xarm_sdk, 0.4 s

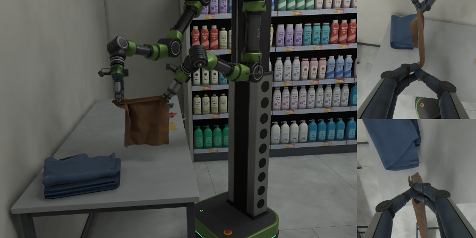R 700 44 1131, 3 -2 -100, -43 -90 0, 0, tips 0 -7 144, 12 1 146, -12 3 146. L 511 133 1132, 56 -27 -79, -43 -90 0, 0, tips 0 5 144, 12 -3 146, -12 -3 146. Base. Camera 1169 1355 1452, -48 -82 -30, -86 52 -4
right.set_servo_cartesian([699.5, 43.7, 1131.1, 179.9, -2.2, -25.6])
right.set_gripper_position(0)
right.move_thumb(0.0, -7.4, 144.2)
right.move_index(11.5, 1.4, 146.4)
right.move_middle(-11.5, 3.0, 145.6)
left.set_servo_cartesian([511.2, 133.4, 1131.5, 179.8, -38.2, -25.5])
left.set_gripper_position(0)
left.move_thumb(0.0, 5.3, 143.8)
left.move_index(11.5, -3.5, 146.1)
left.move_middle(-11.5, -2.6, 146.5)
base.move(0.0, 0.0, 0.0)

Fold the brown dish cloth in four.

right.set_servo_cartesian([680.9, 25.5, 1103.9, 179.8, -2.1, -26.6])
right.move_thumb(0.0, 19.0, 127.6)
right.move_index(11.5, -21.2, 133.0)
right.move_middle(-11.5, -17.3, 134.1)
left.set_servo_cartesian([497.4, 118.0, 1104.1, 180.0, -36.2, -27.0])
left.move_thumb(0.0, -20.4, 127.7)
left.move_index(11.5, 17.4, 134.0)
left.move_middle(-11.5, 19.6, 133.5)
base.move(0.0, -0.1, 0.0)
